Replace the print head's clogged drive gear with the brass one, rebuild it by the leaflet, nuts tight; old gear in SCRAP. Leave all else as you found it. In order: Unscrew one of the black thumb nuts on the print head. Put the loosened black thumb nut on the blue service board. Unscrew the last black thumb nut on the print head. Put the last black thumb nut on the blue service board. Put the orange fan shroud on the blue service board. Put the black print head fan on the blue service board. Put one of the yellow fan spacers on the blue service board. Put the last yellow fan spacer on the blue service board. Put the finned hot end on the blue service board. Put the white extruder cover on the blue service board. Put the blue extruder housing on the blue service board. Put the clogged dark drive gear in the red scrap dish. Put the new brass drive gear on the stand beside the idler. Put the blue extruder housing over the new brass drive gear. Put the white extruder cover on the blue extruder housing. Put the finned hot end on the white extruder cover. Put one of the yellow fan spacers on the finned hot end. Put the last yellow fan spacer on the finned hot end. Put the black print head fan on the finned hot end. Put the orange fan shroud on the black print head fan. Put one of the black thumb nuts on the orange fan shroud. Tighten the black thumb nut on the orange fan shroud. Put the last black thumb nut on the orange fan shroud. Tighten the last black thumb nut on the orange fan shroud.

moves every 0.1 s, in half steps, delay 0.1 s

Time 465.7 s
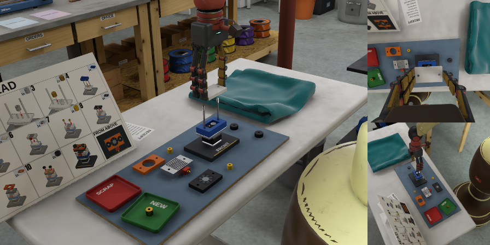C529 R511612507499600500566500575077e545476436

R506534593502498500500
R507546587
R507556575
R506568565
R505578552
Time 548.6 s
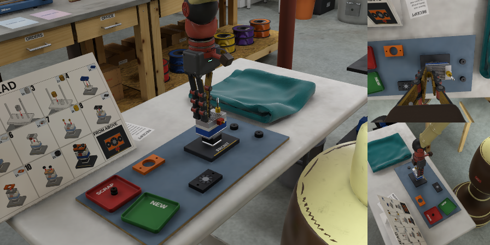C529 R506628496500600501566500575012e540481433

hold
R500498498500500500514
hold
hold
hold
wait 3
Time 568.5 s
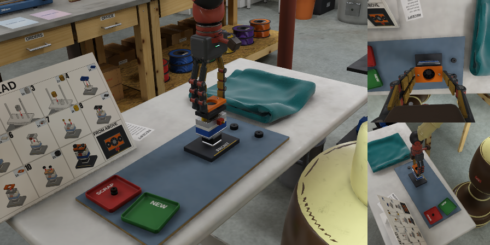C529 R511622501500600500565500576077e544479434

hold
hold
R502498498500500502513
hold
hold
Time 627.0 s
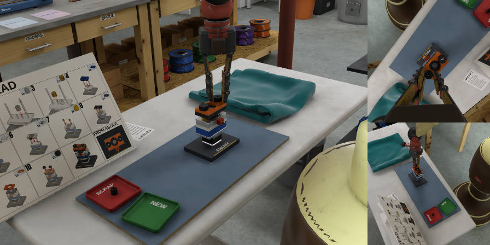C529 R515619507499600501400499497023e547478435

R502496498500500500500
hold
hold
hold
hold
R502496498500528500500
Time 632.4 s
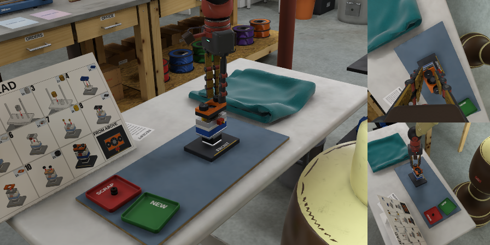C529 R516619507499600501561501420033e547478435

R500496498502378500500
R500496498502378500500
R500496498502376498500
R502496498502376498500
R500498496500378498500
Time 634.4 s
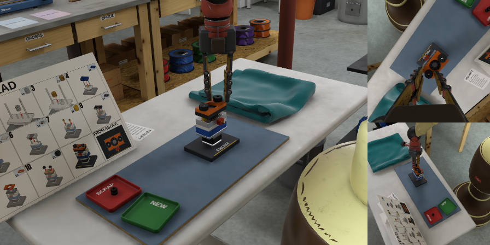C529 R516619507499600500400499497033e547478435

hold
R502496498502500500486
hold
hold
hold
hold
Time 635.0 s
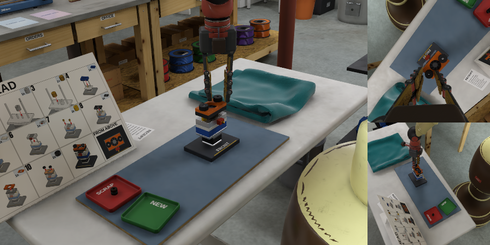C529 R516619507499600501400499497031e547478435

hold
hold
hold
R502496498500516500494
R500496498500542500500
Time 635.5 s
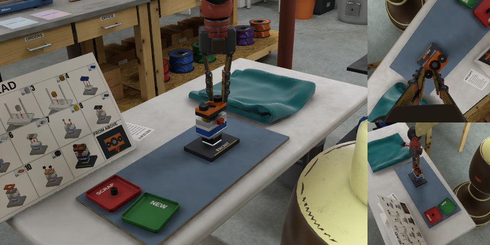C529 R516619507499600501400499498023e547478435

R500496498500572500500
R500496498498600500500
R502496498498616500500
R502496498500622500500
R502496498500622500500
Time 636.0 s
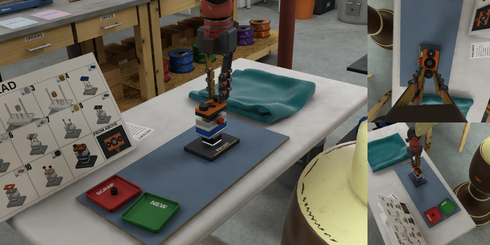C529 R516619507499600501429499570023e547478435

R502496498500622500500
R502496498500622500500
R502496498498622502500
R502496498498622502500
R502496498498622500500
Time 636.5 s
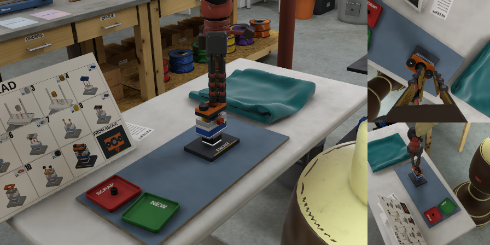C529 R516619507499600501530499595023e547478435

R502496498500622500500
R502496498500624500500
R502496498500624502500
R502496498500622502500
R502496498500622502500
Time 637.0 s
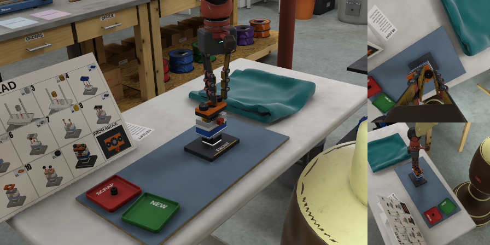C529 R516619507500600501599500516023e547478435

R502496498500622500500
R502496498500624500500
R502496498500624500500
R502496498500622500500
R502496498500622500500
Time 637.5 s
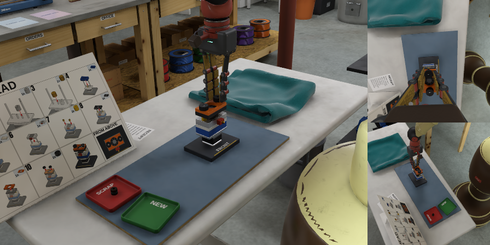C529 R516619507500600501558501419023e547478435

R502496498500622500500
R502496498500622502500
R502496498500622502500
R502496498500624500500
R502496498498598500500
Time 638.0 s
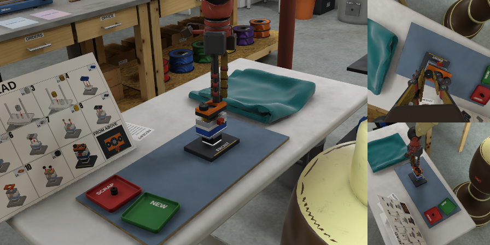C529 R516619507499600501454501411023e547478435

R502496498498550500500
hold
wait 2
R502496496500498500510
hold
hold
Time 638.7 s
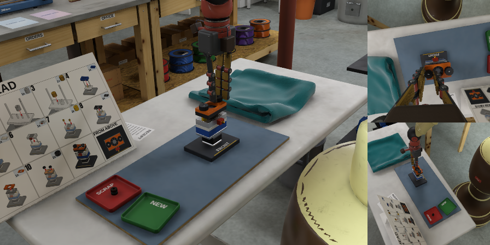C529 R516619507499600501427500431023e547478435

hold
hold
hold
R498496498500486500500
R498496498502460500500
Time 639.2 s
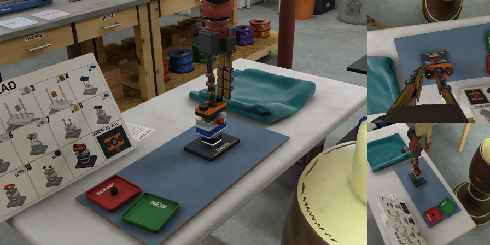C529 R516619507499600500430500429033e547478435

R500496498502428500500
R502496496500400500500
R502496496500384500500
R502496498502378500500
R500496498502378500500
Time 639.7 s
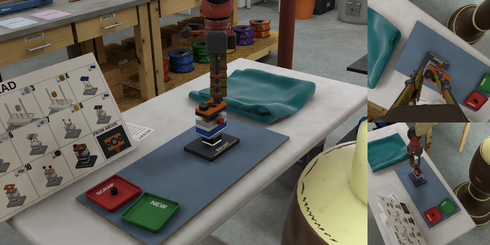C529 R516619507499600501510501400033e547478435

R500496496502378498500
R500496496500378498500
R502496498500376500500
R502496500500378500500
R502498498502378500500
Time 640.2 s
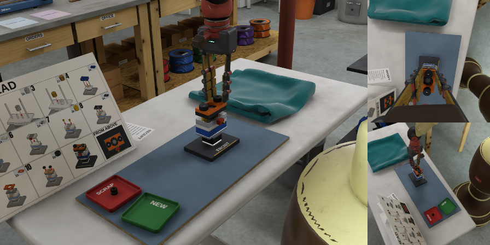C529 R516619507499600501593501464033e547478435

R500498496502378500500
R500496496500378500500
R500496498500378498500
R500496500502378500500
R500496498502376500500
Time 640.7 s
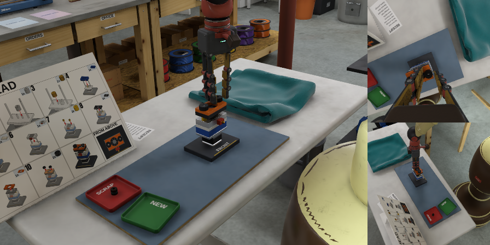C529 R516619507499600501574500567033e547479435

R502496496502376500500
R500496496502378498500
R500496498500378500500
R498496498500378500500
R500498498502378500500
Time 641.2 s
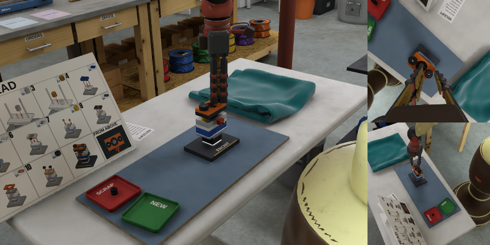C529 R516619507499600500473499596033e547479436

R500496496502378500500
R500494496502378500500
R500496498502378500500
R500498498502378498500
R500498496500404498500
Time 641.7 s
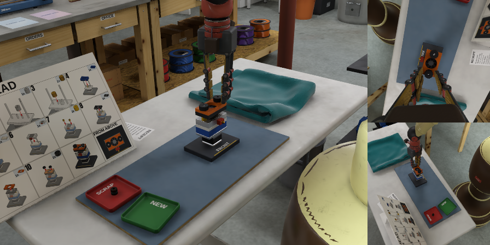C529 R516619507499600501402499519033e547479435

R500496496500450500500
hold
hold
hold
R500496498500500500485
hold
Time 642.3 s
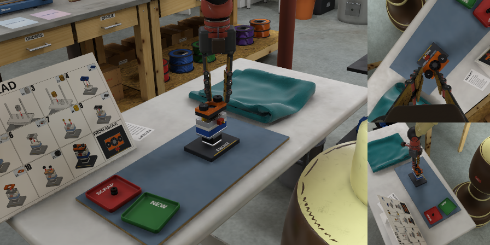C529 R516619507499600501400499497033e547479435

hold
hold
hold
hold
hold
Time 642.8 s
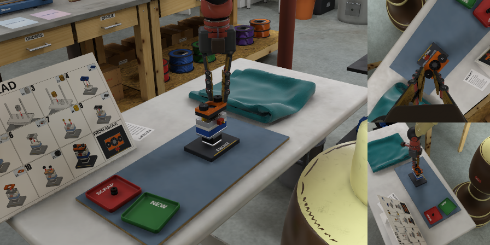C529 R516619507499600501400499497023e547479435

R502496496500500500494
R502496496500516500500
R502496496500542500500
R502496496500572500500
R502496496500598500500
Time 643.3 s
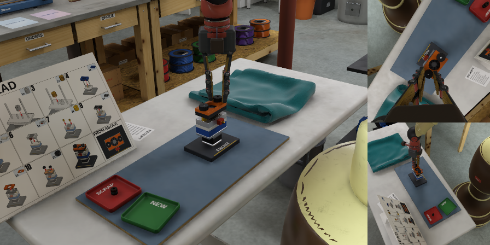C529 R516619507499600501401499517023e547478435

R502496498500616500500
R502496498500622500500
R500496498498622500500
R500496498498622502500
R502496498500624502500
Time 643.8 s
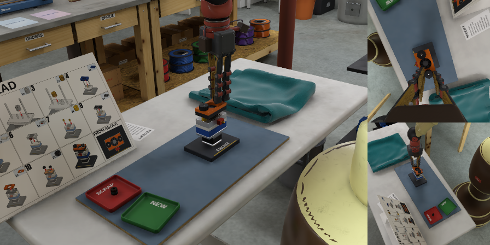C529 R516619507500600501465499594023e547478435

R502496498500624500500
R500496498498622500500
R500496498498622500500
R502496498500622500500
R502496498500622502500
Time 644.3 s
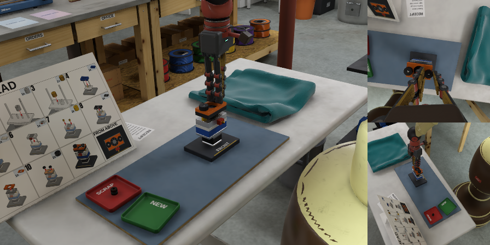C529 R516619507500600501568500573023e547479435

R502496498500622502500
R502496498500624502500
R502496498500624500500
R502496498500622500500
R502496498500622502500
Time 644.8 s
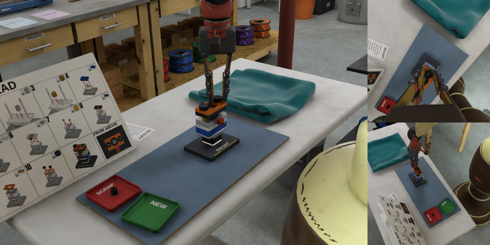C529 R516619507500600501596500472023e547478435

R502496498500622502500
R502496498500624502500
R502496498500624500500
R502496498500622500500
R502496498500622500500
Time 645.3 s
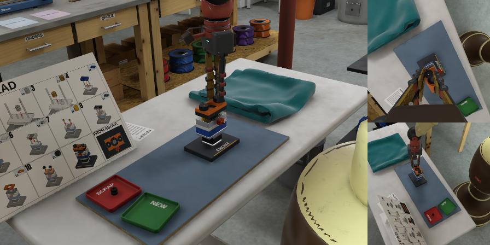C529 R516619507499600501518501402023e547478435

R502496498500622500500
R502496498498622500500
R502496498498596500500
R502496496500550500500
hold
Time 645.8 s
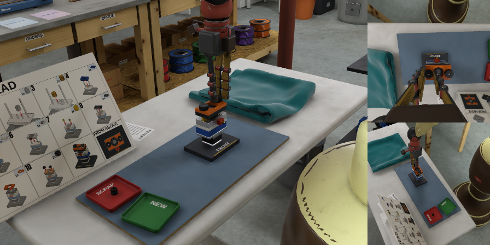C529 R516619507500600501429500430023e547478435

R502496496500502500500
hold
R502496496500500500510
hold
hold
R502496496500498500500
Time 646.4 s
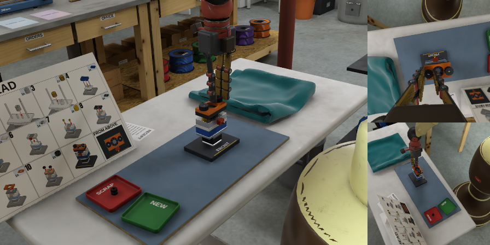C529 R516619507499600501427500432024e547478435

hold
hold
hold
hold
R500496498500486500500
R500496498500460500500
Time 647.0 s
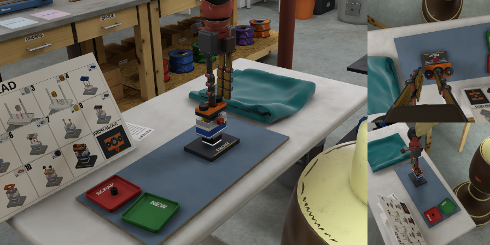C529 R516619507499600501428500431033e547478435

R502496498500428500500
R502496496502400500500
R500496496502384500500
R500496496502378500500
R500496498500378498500
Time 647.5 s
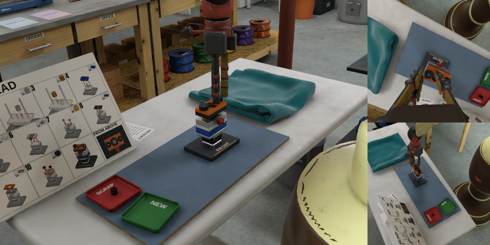C529 R516619507499600501499501400033e547478435

R502498498500378498500
R502498498500376500500
R502496496500376500500
R502494498502378500500
R500496498502378500500
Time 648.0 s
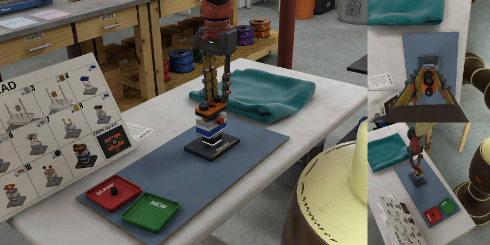C529 R516619507500600501589501455033e547478435

R500498498500378500500
R500498498500378500500
R500496498502378500500
R500496498502378500500
R500494496502378498500
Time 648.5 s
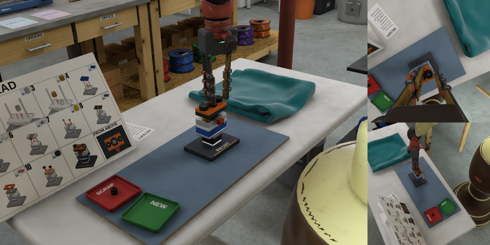C529 R516619507499600501581500559033e547478435

R500496498502378498500
R500496498502378500500
R500498498500378500500
R500496498500378500500
R500496496502376500500
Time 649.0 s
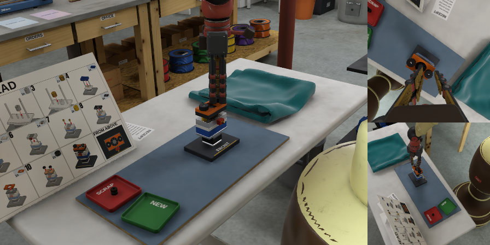C529 R516619507499600501484499599033e547479436

R500496496502376500500
R500496496502378498500
R500496498502378498500
R500496498500378500500
R500496496500404500500
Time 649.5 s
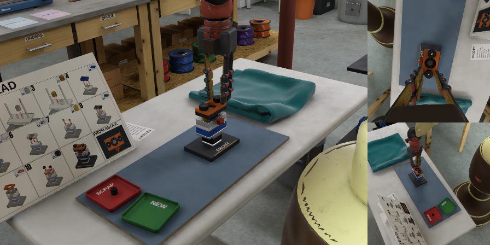C529 R516619507500600501404499529033e547479435

R502496498500452500500
R502496496500486500500
hold
hold
R500496498500502500485
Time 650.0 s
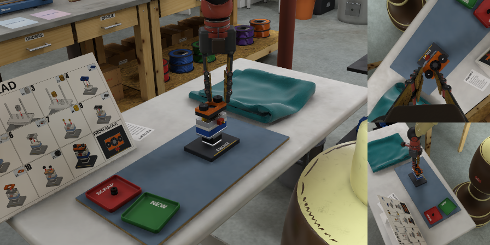C529 R516619507500600501400500497033e547479435

hold
hold
hold
hold
hold
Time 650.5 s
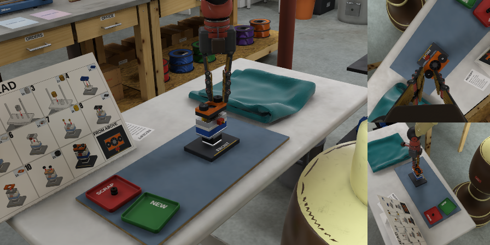C529 R516619507500600500400500498024e547479435

hold
R502496496502500500494
R502496496502514500500
R500496496500540500500
R500496496498572500500
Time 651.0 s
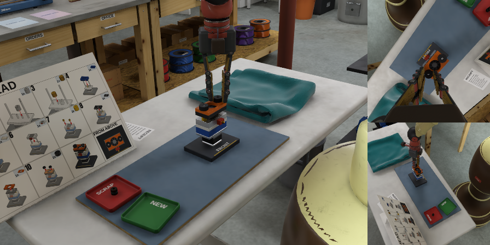C529 R516619507499600501400499505023e547478435

R500496496500600500500
R500496498500616500500
R500496498500622502500
R500496498498622502500
R500496498498622502500
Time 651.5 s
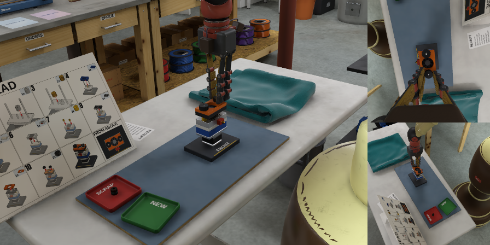C529 R516619507500600501446499584023e547479435

R500496498500622500500
R500496498500624500500
R500496498500624502500
R500496498500622502500
R500496498500622502500
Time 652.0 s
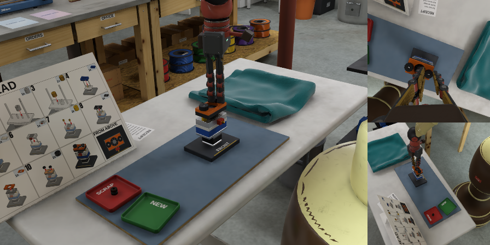C529 R516619507500600501551499586023e547479435

R500496498498622502500
R500496498498622502500
R500496498500624502500
R500496498500624502500
R500498498500622502500
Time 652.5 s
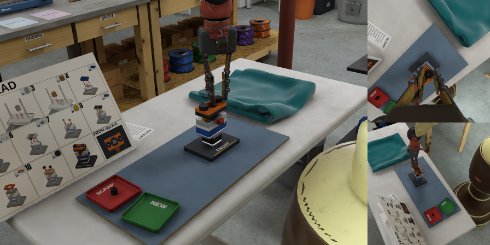C529 R516619507500600501600500493023e547479436

R500498498500622502500
R500498498500622500500
R500498498500622500500
R500498498500622500500
R500498498500624500500
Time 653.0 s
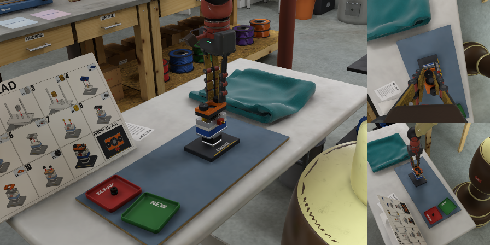C529 R516619507499600501539501408023e547479436

R500498498500624500500
R500498498500622500500
R500498498500622502500
R500498496500596502500
R500498496500550500500
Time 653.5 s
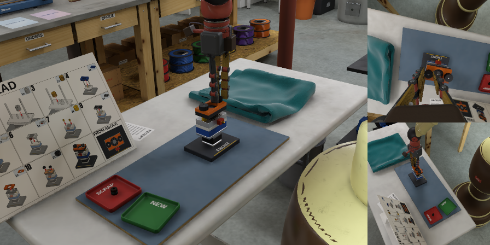C529 R516619507499600501436500423023e547479435

hold
hold
hold
R502498496500500500510
hold
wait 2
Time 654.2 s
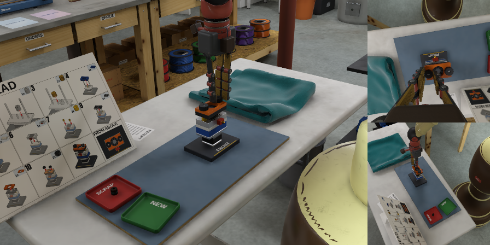C529 R516619507499600501427500431024e547478435

hold
hold
R500494498500484500500
R500494498500458500500
R500494498500430500500
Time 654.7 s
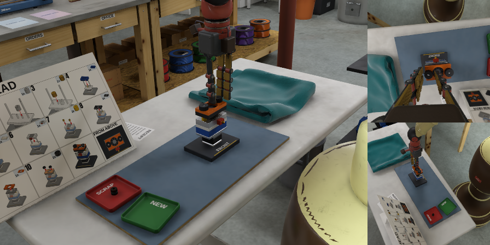C529 R516619507500600501437500422033e547479435

R500496498502408500500
R500496498502394500500
R500496496500388500500
R502496496500388500500
R502496498502388500500
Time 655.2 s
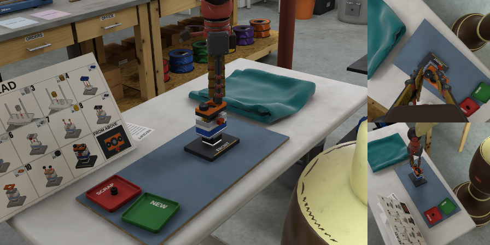C529 R516619507499600501524501403033e547478435

R502496498502388500500
R500496498500388500500
R500496498500388498500
R500496498502388500500
R502496496502388500500
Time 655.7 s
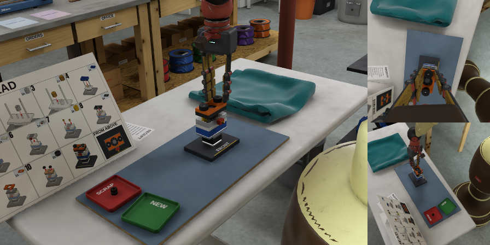C529 R516619507499600501595501469033e547478435

R502496496500388500500
R500496498500388498500
R500498500502388500500
R500498498502388500500
R502496496502388500500
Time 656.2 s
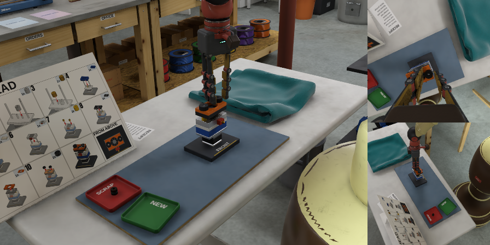C529 R516619507499600501576500564033e547479435

R500494498502388500500
R500496498500388498500
R500498498500412498500
R500498498500456500500
hold
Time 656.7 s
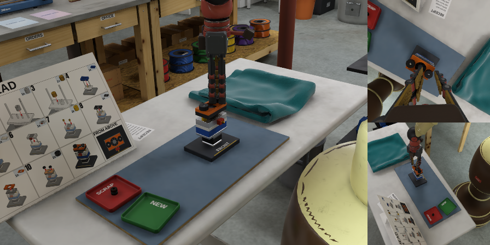C529 R516619507500600500507500600033e547479436

hold
hold
R500496496502500500482
hold
R500496496500500500500
